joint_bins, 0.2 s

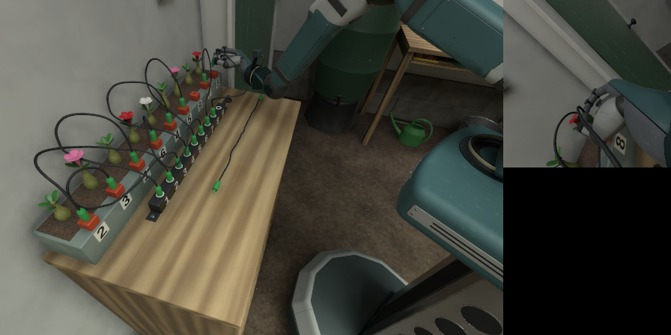R joints -8 62 89 -63 90, 799 143 989, 70 71 2, 71 -70 1, 0, tips 19 38 107, 21 52 108, 7 45 63. Torso joints 657. Base. Camera 112 580 1335, 50 -47 -72, -64 -77 6

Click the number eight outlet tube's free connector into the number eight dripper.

128 121 131 143 125 0 128 128 128 128 128 128 128 128 128 128 128 128 128
